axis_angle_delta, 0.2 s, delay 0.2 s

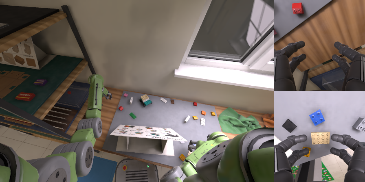R 190 -413 70, -4 3 -100, -63 -78 0, 52, tips 18 -34 133, 18 34 133, -18 34 133, -18 -34 133. L 600 245 133, 3 3 -100, -67 75 0, 70, tips 19 43 145, 18 -43 145, -18 -42 145, -18 42 145. Base. Camera 108 -4 875, 61 -3 -79, -5 -100 0

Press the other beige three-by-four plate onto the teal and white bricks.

right position: -2.1 1.7 -2.8; rotation: -0.09 0.70 0.71 0.1; gripper: 5.2; thumb: 0.0 0.0 0.0; index: 0.0 0.0 0.0; middle: 0.0 0.1 0.0; ring: 0.0 0.0 0.0
left position: 0.0 0.0 0.0; gripper: 7.0; thumb: 0.0 0.0 0.0; index: 0.0 0.0 0.0; middle: 0.0 0.1 0.0; ring: 0.0 0.0 0.0
base: 0.0 0.0 0.0
